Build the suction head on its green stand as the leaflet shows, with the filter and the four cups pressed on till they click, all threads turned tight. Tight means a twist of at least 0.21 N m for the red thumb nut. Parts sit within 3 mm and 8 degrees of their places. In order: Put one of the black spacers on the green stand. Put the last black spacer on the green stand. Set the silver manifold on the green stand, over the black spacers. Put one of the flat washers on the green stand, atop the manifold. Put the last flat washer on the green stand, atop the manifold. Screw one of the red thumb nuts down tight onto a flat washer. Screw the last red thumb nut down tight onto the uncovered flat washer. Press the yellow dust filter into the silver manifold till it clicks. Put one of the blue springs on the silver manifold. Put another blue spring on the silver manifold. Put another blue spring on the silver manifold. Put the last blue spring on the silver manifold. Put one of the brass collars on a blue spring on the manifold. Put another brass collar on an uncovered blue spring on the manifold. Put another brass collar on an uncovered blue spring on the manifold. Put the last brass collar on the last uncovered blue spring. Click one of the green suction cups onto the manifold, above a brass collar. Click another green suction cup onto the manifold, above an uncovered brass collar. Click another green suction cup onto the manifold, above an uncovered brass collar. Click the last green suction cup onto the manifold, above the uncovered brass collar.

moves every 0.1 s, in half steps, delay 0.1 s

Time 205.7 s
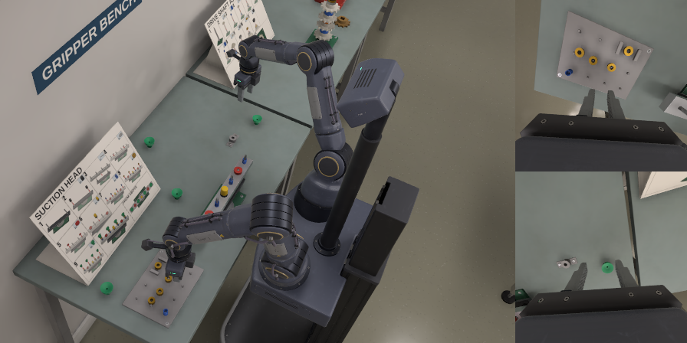C551 R527861634500600500557500582052e573766581 L480868442500600501517499599023e534755425

L472548422
L482544442500498502500
L490534469
L496516489
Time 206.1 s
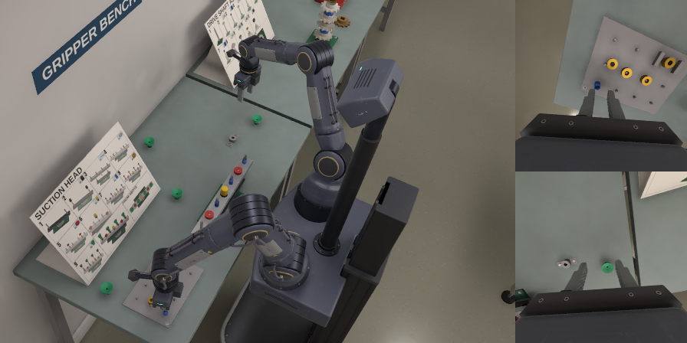C551 R527861634500600500557500582052e573766581 L474879425500600501516499599023e523759426

L499504496498500500500
hold
hold
hold
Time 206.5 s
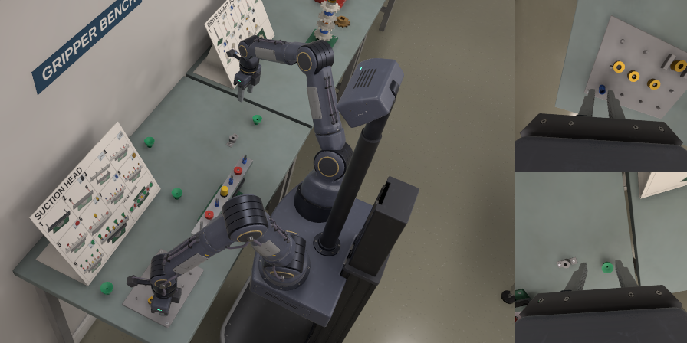C551 R527861634500600500557500582052e573766581 L473881424500600500515500599023e521760426

hold
L502498502
hold
L502498502
hold
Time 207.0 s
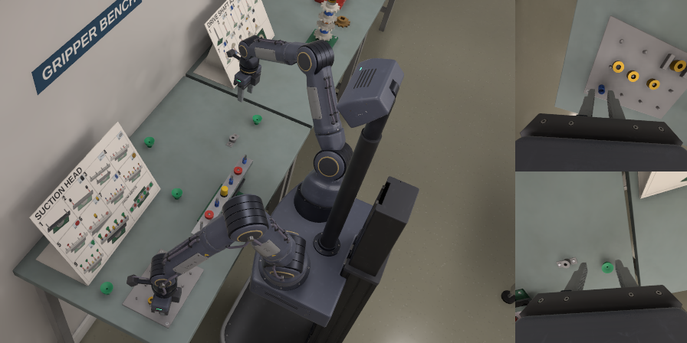C551 R527861634500600500557500582052e573766581 L474881424500600500515500599023e521760426

hold
L502514500
L504526499
L504526499
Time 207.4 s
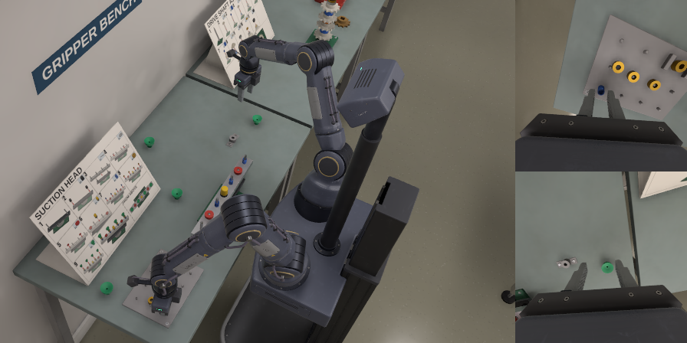C551 R527861634500600500557500582052e573766581 L474883424500600500515500599023e520760427

L502518500
hold
hold
hold
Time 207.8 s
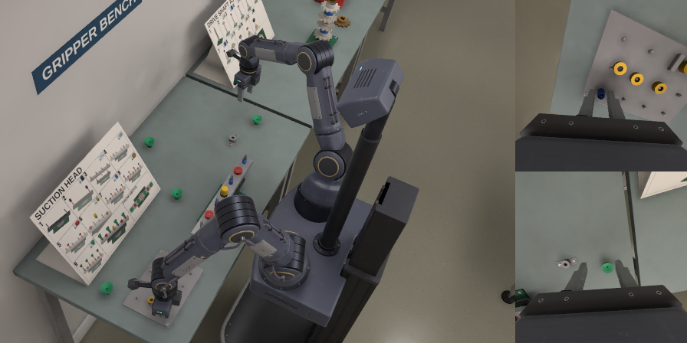C551 R527861634500600500557500582052e573766581 L474886424500600500515500599023e516762427

L502500500500500500486
hold
hold
hold
hold
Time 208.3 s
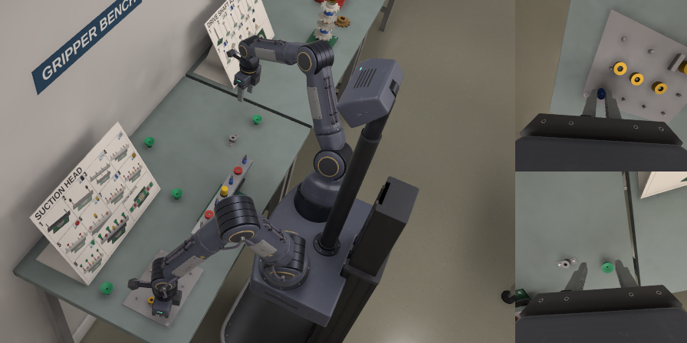C551 R527861634500600500557500582052e573766581 L474887424500600500515500599014e516762427

hold
L502488502
L503472506
L510460523
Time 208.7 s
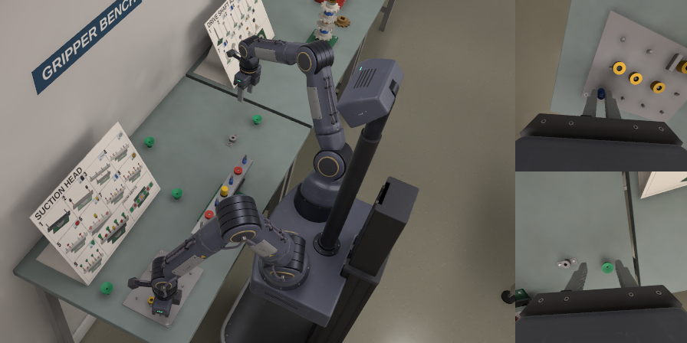C551 R527861634500600500557500582052e573766581 L474884425500600500515500599013e519761427

L519456547
L525454571
L528454580
L532454588
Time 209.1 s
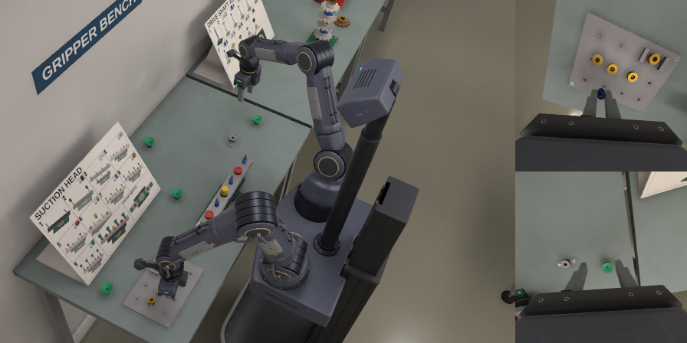C551 R527861634500600500557500582052e573766581 L478875437500600500515501599013e526757428

L532456588
L532456588
L532456590
L532460588
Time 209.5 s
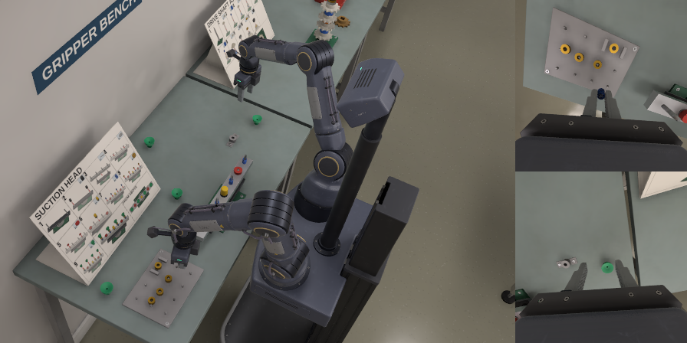C551 R527861634500600500557500582052e573766581 L485864459500600499515501599013e536754427

L532460590
L530462590
L530466590
L528476578
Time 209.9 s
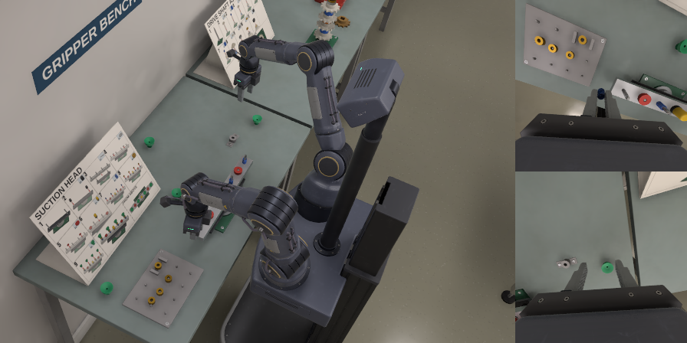C551 R527861634500600500557500582052e573766581 L492856479500600499515501599013e535754430

L520488557
L514496532
L506498513
hold
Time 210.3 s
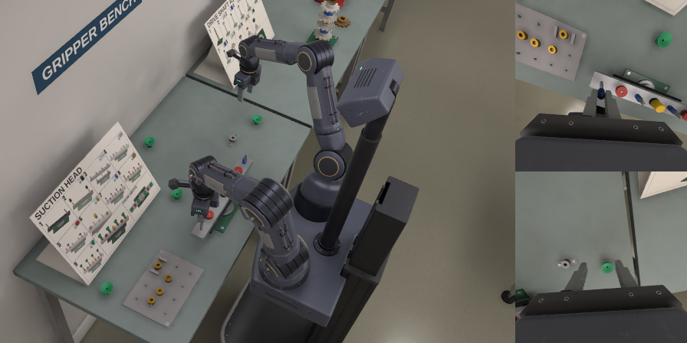C551 R527861634500600500557500582052e573766581 L495854488500600499515501599013e533754433

hold
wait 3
L501500496
hold
hold
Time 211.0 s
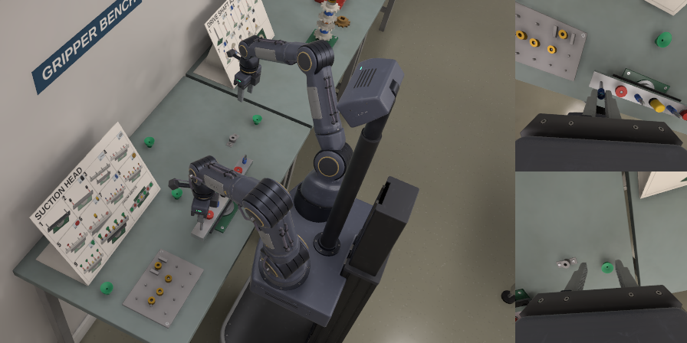C551 R527861634500600500557500582052e573766581 L495855487500600500515500599013e533754433

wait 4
L502502500
L502506500
L502508500
L502508498
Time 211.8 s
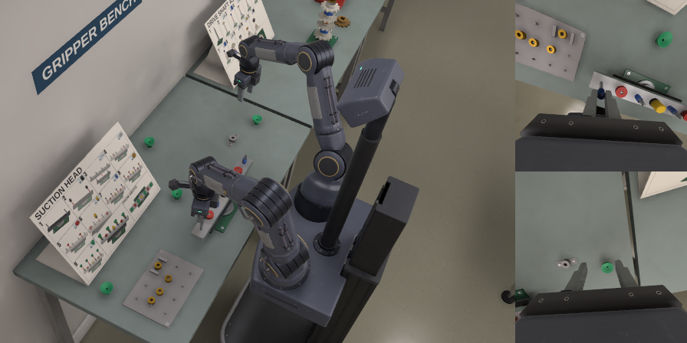C551 R527861634500600500557500582052e573766581 L495856488500600500515500599013e533754434

L502510498
L502510498
L502510498
L502510498
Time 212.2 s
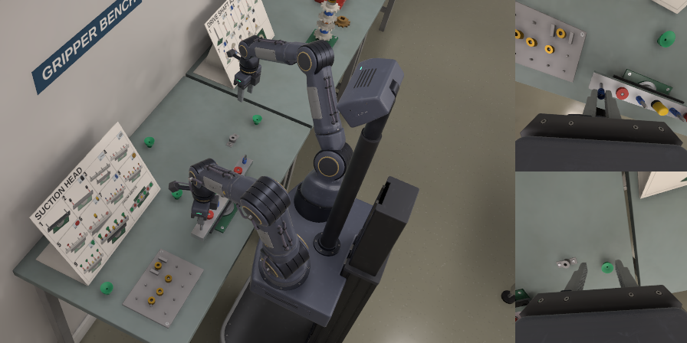C551 R527861634500600500557500582052e573766581 L495858488500600500515500599013e532754435

L502510500
L502510500
L502510498
L502510498
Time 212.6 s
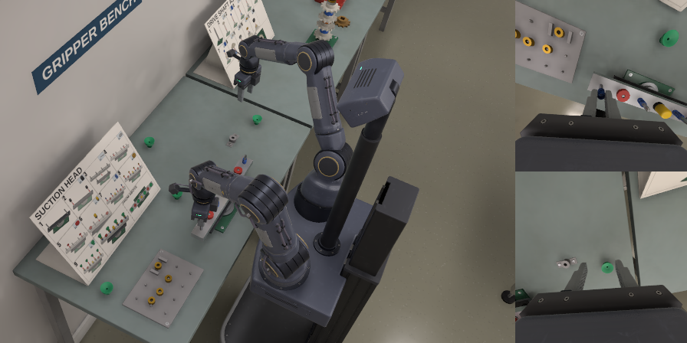C551 R527861634500600500557500582052e573766581 L495861488500600500515500599013e530754436

L502510498
L502510498
L502510500
L502510500
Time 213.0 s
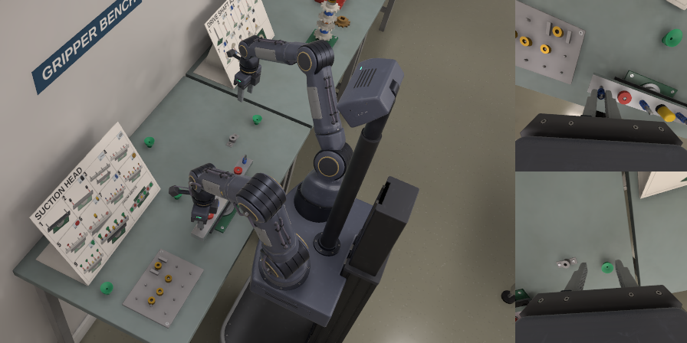C551 R527861634500600500557500582052e573766581 L495863488500600500515500599013e529754437

L502510498
L502510498
L502510498
L502510498
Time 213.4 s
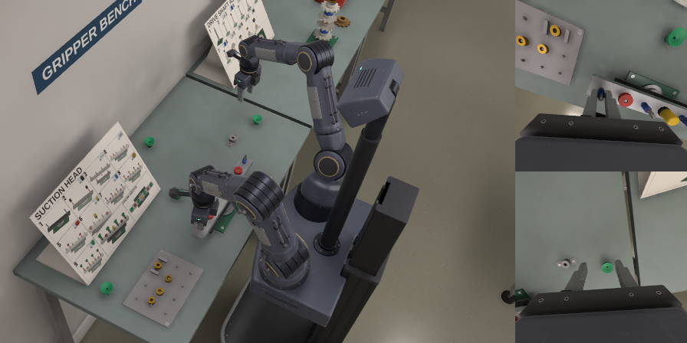C551 R527861634500600500557500582052e573766581 L495866488500600500515500599013e528755439

L502510498
L500506500
hold
L502500498
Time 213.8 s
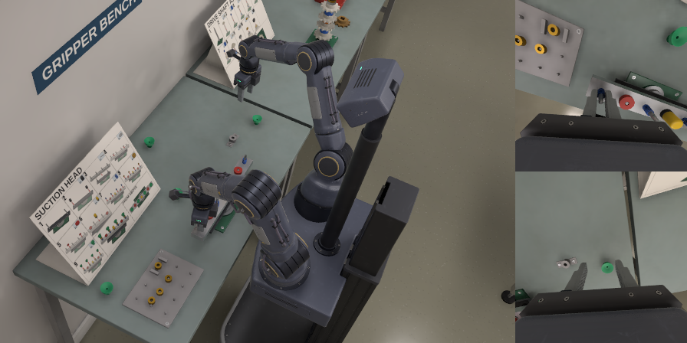C551 R527861634500600500557500582052e573766581 L495867488500600500515500599013e527755440

hold
L502500498500500500515
hold
hold
hold
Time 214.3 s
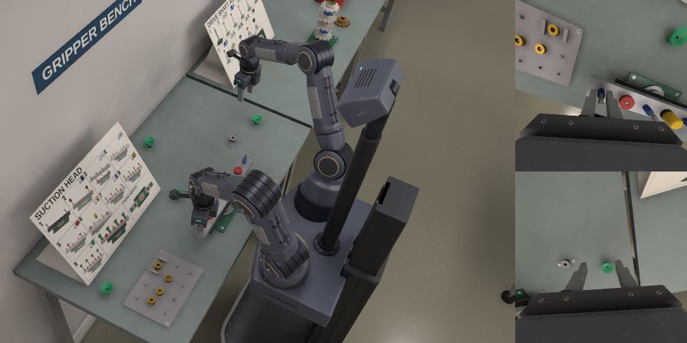C551 R527861634500600500557500582052e573766581 L495867488500600500515500599025e527755440

L502498498
L502480498
L499458496
L494446489
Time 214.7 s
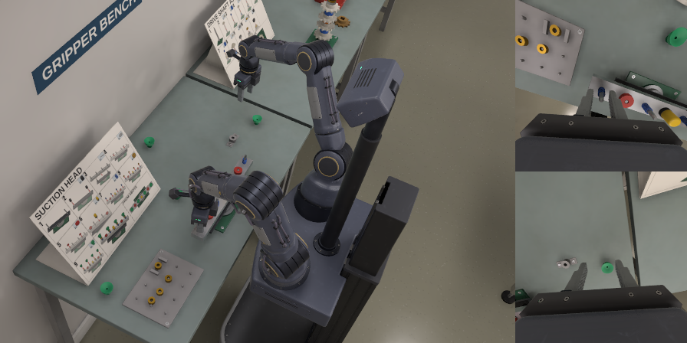C551 R527861634500600500557500582052e573766581 L495863487500600500515500599028e529754437

L488448476500502500500
L476468458500504500500
L465494439
L457518428500502500500
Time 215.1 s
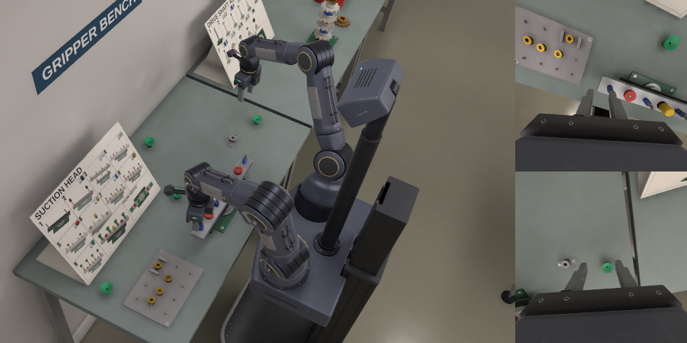C551 R527861634500600500557500582052e573766581 L490856478500600500517500599028e534754430

L454536425500504500500
L456550425
L457558428500502500500
L460562434500502502500
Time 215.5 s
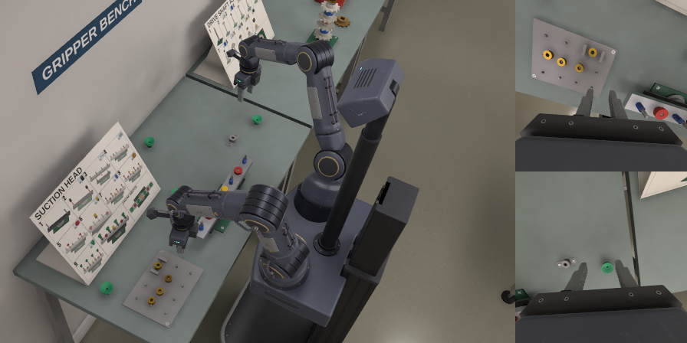C551 R527861634500600500557500582052e573766581 L480867463501600500519500598028e528756431

L465564439500504502500
L475560454
L485548470498502500500
L494528487
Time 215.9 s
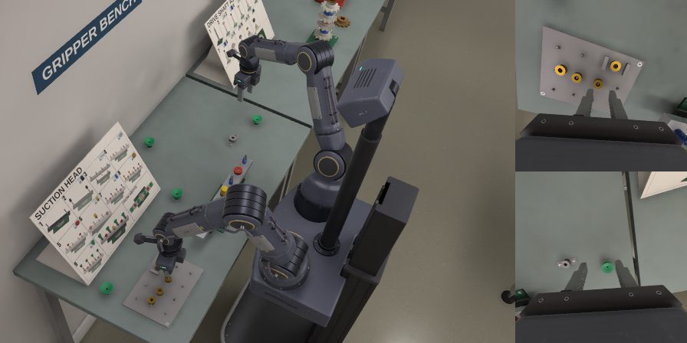C551 R527861634500600500557500582052e573766581 L474878453501600500521499598028e520758433

L499510496
L502500500500500502500
hold
hold
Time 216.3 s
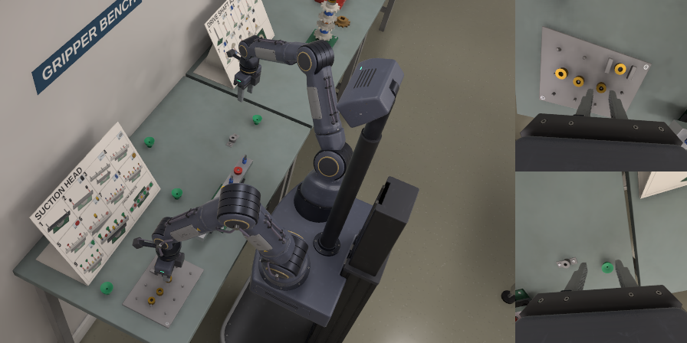C551 R527861634500600500557500582052e573766581 L473881452500600500522500598028e517760434

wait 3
L502498500
hold
hold
L500520500
L500538500
L500538500
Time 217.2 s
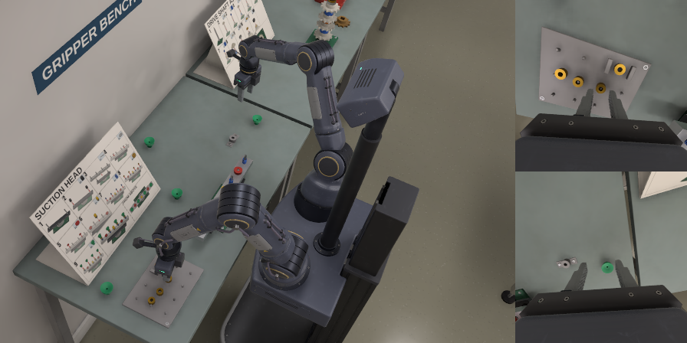C551 R527861634500600500557500582052e573766581 L473884452500600500522500598028e514762436

L502526498
L504512497
hold
hold
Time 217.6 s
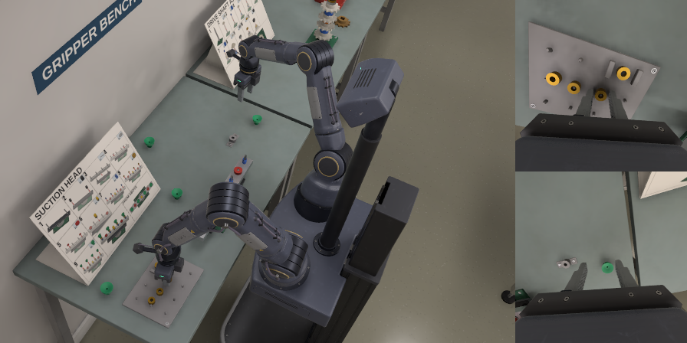C551 R527861634500600500557500582052e573766581 L473889452500600500522500598028e511763437

L500500500500500500484
hold
hold
hold
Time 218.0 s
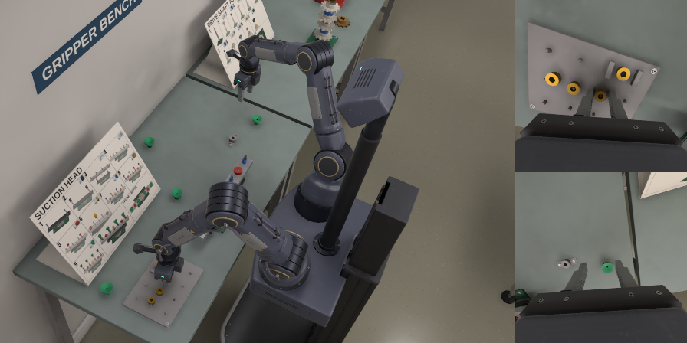C551 R527861634500600500557500582052e573766581 L473889452500600500522500598028e510763437

hold
hold
L502494498
L502472500
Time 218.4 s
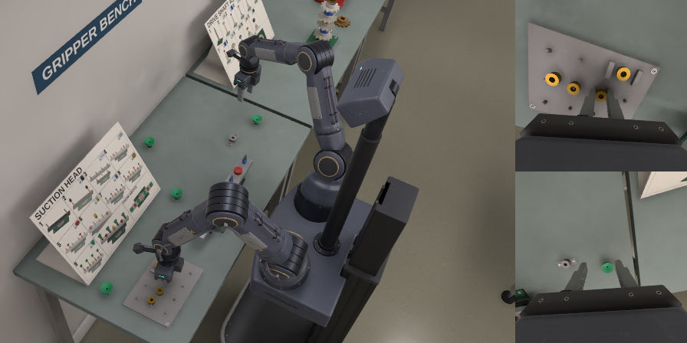C551 R527861634500600500557500582052e573766581 L473889452500600500522500598020e510763437

L505444503500500500490
L511422516
L518410531
L527414548
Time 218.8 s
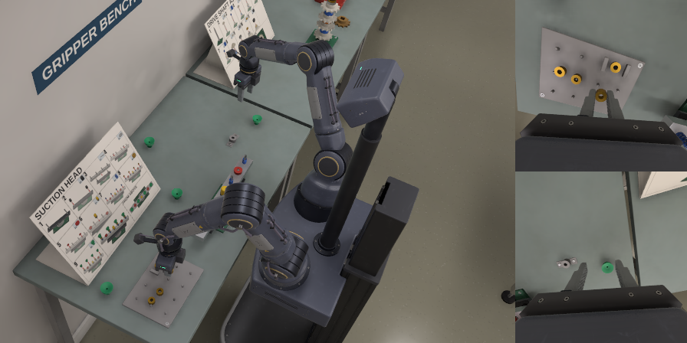C551 R527861634500600500557500582052e573766581 L475873456500600500522500598020e523757433

L534426563
L540440574
L543450582
L545462583
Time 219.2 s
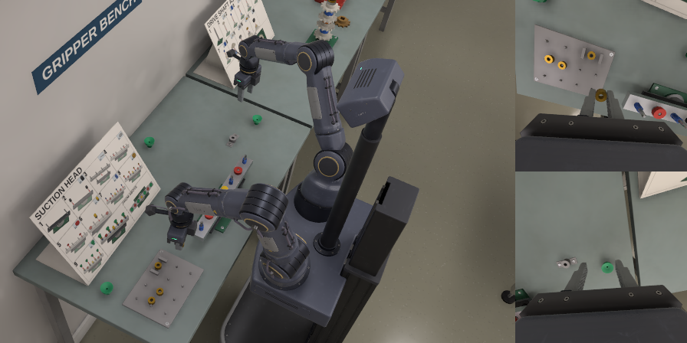C551 R527861634500600500557500582052e573766581 L483859472500600499522501598020e532754431

L548468587
L548474589
L548478589
L551484593
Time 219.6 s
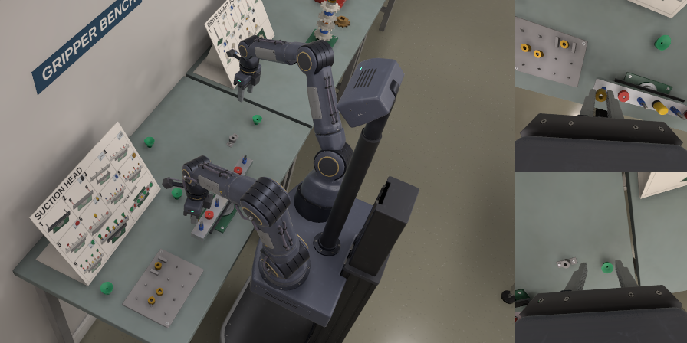C551 R527861634500600500557500582052e573766581 L492854489500600499522501598020e532754434

L551486593
L549490591
L549494591
L549496593
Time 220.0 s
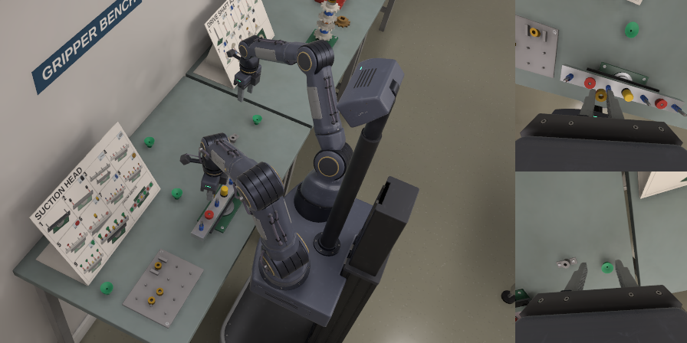C551 R527861634500600500557500582052e573766581 L503851510500600499522501598020e528754445

L548498589
L548502589
L549504591
L549506591
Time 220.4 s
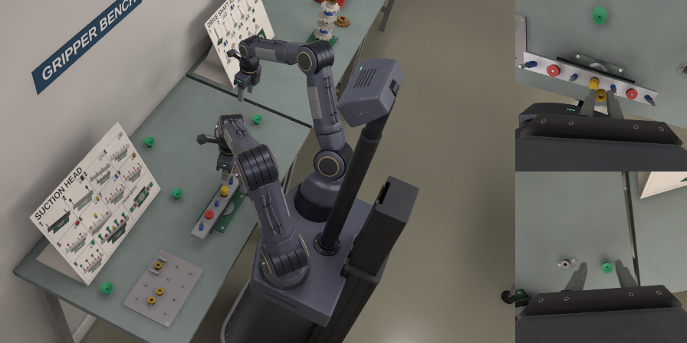C551 R527861634500600500557500582052e573766581 L513851530500600499522501598020e527755461

L551508593
L548510589
L545514583
L536516563
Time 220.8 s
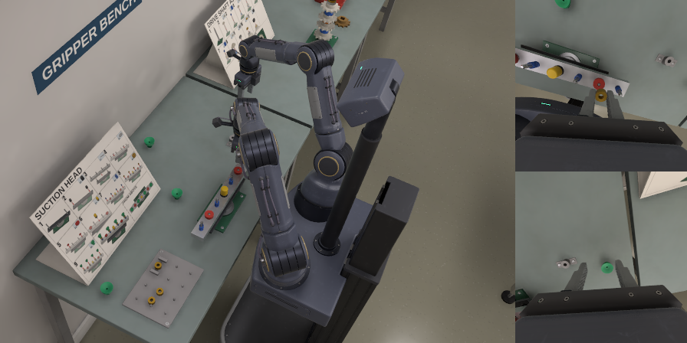C551 R527861634500600500557500582052e573766581 L525854553500600499522501598020e529762483

L524516542
L512510520
hold
hold
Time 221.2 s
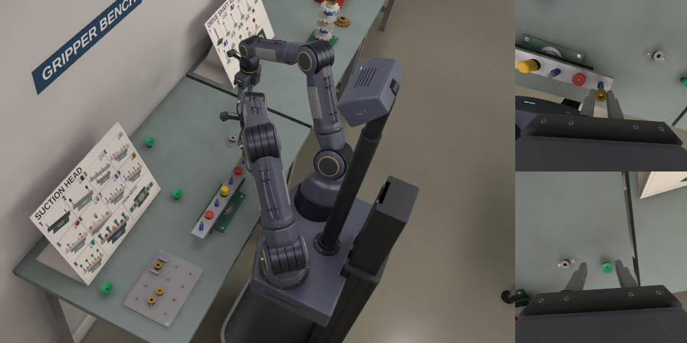C551 R527861634500600500557500582052e573766581 L528857560500600500522500598020e531764489

hold
hold
hold
hold
hold
L501498496
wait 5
L499500496
L499506496
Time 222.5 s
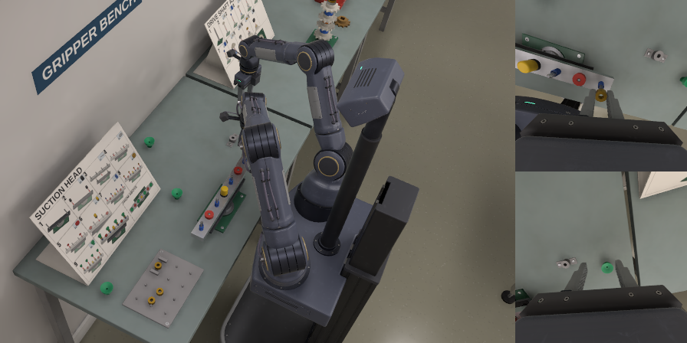C551 R527861634500600500557500582052e573766581 L528857559500600500522500598020e531764489

L501510496
L502510498
L502508498
L500508498
